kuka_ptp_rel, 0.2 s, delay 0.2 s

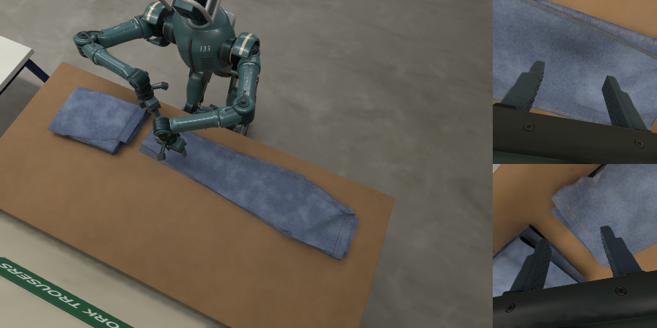R joints 105 31 -90 111 -82 91 -75, 411 -74 108, 12 2 -99, 42 90 7, 57. L joints 104 23 -94 77 -80 94 53, 535 108 111, 4 3 -100, -1 -100 -3, 67. Torso joints 249. Base. Camera 796 548 1181, -29 -13 -95, -41 91 0

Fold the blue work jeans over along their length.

R: PTP_REL {A1 -0.59, A2 1.04, A3 0.48, A4 1.88, A5 -1.50, A6 -0.89, A7 -7.22}
L: PTP_REL {A1 -0.55, A2 -3.91, A3 0.08, A4 -3.00, A5 0.35, A6 0.23, A7 0.89}
L: GRIP(64.5)
